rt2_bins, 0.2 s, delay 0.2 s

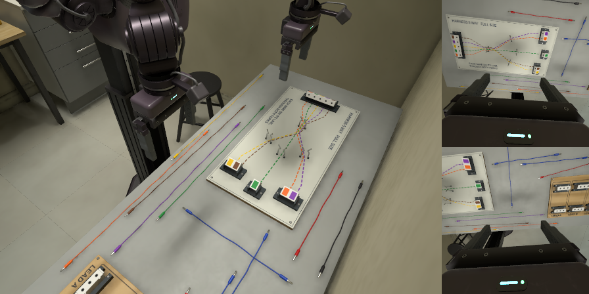R 415 -300 362, 0 0 -100, 0 -100 0, 110. L 507 78 362, 0 0 -100, 0 -100 0, 110. Base. Camera 735 -579 772, -39 55 -74, 82 57 -1

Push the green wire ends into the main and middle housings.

0 100 120 108 128 128 148 101 119 137 116 128 128 108 93 128 128 128
